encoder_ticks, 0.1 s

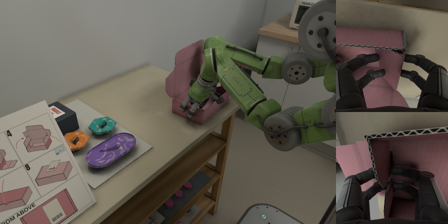R joints -18 -4 55 51 36 -133 -28, 511 -113 2, 1 -22 -98, -4 97 -22, 0, tips 18 -11 129, 18 4 127, -18 7 128, -18 -8 129. L joints -16 -33 66 78 34 -111 -34, 481 94 41, 34 -6 -94, -7 99 -8, 44, tips 18 28 131, 18 -32 131, -18 -22 130, -18 24 130. Torso joints 697. Base. Camera -1 785 603, 54 -62 -57, -75 -67 1
1841,2004,2678,2623,2457,539,1725,0,18,-11,129,18,4,127,-18,7,128,-18,-8,129,1868,1672,2797,2938,2432,786,1664,44,18,28,131,18,-32,131,-18,-22,130,-18,24,130,697,0,0,2048

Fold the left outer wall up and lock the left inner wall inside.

1835,2002,2700,2593,2445,542,1727,0,18,4,119,19,-18,109,-18,-18,109,-18,20,106,1828,1673,2756,2967,2338,824,1663,44,18,28,131,18,-32,131,-18,-17,130,-18,25,131,694,0,0,2048
